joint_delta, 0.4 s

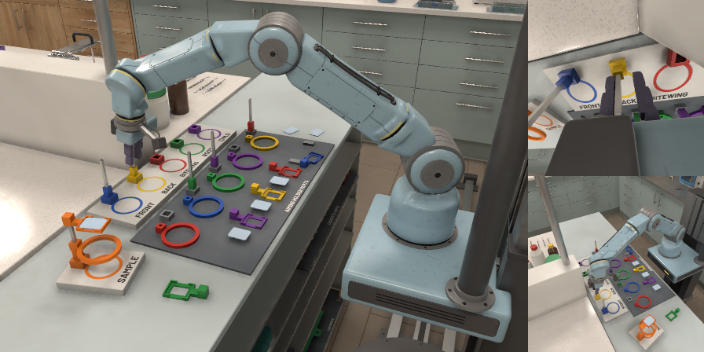R joints -19 48 -7 66 -15 67 -4, 709 171 977, 17 0 -98, -1 -100 0, 22. Torso joints 504. Camera 20 972 1529, 34 -79 -51, -92 -39 -2

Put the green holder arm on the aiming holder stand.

R490477499536502485513500
